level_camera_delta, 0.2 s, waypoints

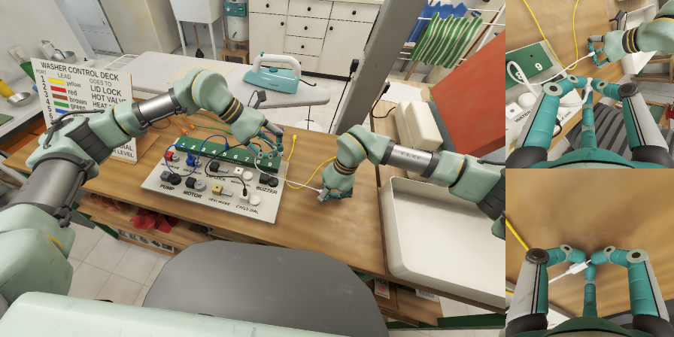R 251 587 356, 0 100 0, 16 0 -99, 10, tips 0 -15 132, 9 5 131, -12 7 132. L 64 407 394, 70 71 -8, 70 -71 -9, 7, tips 0 11 145, 13 -5 147, -6 -8 145. Base. Camera 1406, 0 78 63, 100 0 0

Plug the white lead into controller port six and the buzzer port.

R499479500500500500490t500505498i496497498m507495496 L498499503500499501515t500476484i466516474m526519476 B500500500
